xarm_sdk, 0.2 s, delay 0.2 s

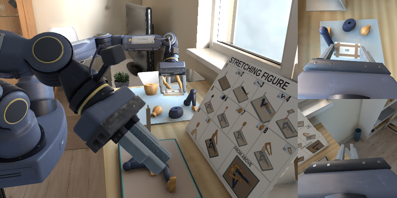R 393 -567 229, 65 -45 -61, -58 -82 -1, 17. L 617 117 76, -9 -59 -80, -99 15 0, 83. Base. Camera 317 -891 462, 18 91 -38, 98 -20 -2
right.set_servo_cartesian([392.7, -567.3, 228.9, -179.5, -52.1, -35.7])
right.set_gripper_position(131)
left.set_servo_cartesian([616.9, 116.9, 76.2, -179.9, -36.9, -98.6])
left.set_gripper_position(643)
base.move(0.0, 0.0, 0.0)

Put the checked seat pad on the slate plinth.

right.set_servo_cartesian([392.8, -567.3, 229.0, -179.5, -52.1, -35.6])
left.set_servo_cartesian([544.9, 47.3, 113.1, -180.0, -37.3, -96.9])
left.set_gripper_position(571)
base.move(0.0, 0.1, 0.0)
